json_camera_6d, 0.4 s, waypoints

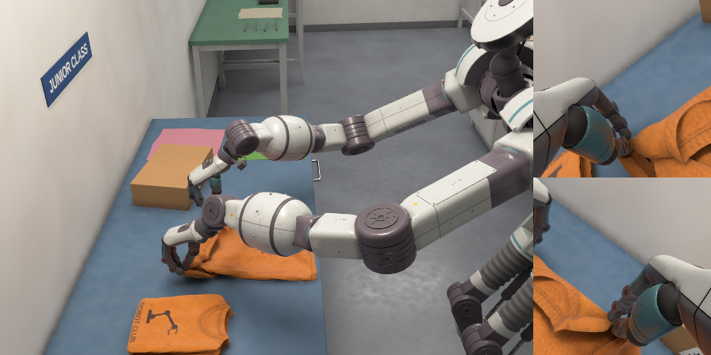R -187 88 1810, 0 86 50, -100 3 -4, 0, tips 21 46 154, 37 59 154, 6 61 154. L -234 245 1630, -6 85 52, 98 14 -11, 0, tips 23 -52 153, 31 -70 154, 6 -61 154. Base. Camera 1892, -4 -86 -51
{"right": {"position": [-0.187, 0.088, 1.810], "rotation": [0.049, 0.502, -0.864, -0.999, 0.027, -0.042], "gripper": 0.000, "thumb": [0.021, 0.046, 0.154], "index": [0.037, 0.059, 0.154], "middle": [0.006, 0.061, 0.154]}, "left": {"position": [-0.234, 0.245, 1.630], "rotation": [0.169, -0.504, 0.847, 0.983, 0.142, -0.112], "gripper": 0.000, "thumb": [0.023, -0.052, 0.153], "index": [0.031, -0.070, 0.154], "middle": [0.006, -0.061, 0.154]}, "base": [0.000, 0.000, 0.000]}

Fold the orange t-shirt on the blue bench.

{"right": {"position": [-0.190, 0.053, 1.807], "rotation": [0.089, 0.498, -0.863, -0.993, -0.019, -0.114], "gripper": 0.000, "thumb": [0.025, 0.074, 0.143], "index": [0.029, 0.045, 0.148], "middle": [0.007, 0.054, 0.150]}, "left": {"position": [-0.204, 0.189, 1.595], "rotation": [0.200, -0.504, 0.840, 0.975, 0.190, -0.118], "gripper": 0.000, "thumb": [0.024, -0.077, 0.142], "index": [0.029, -0.055, 0.148], "middle": [0.007, -0.053, 0.150]}, "base": [0.000, 0.000, 0.000]}
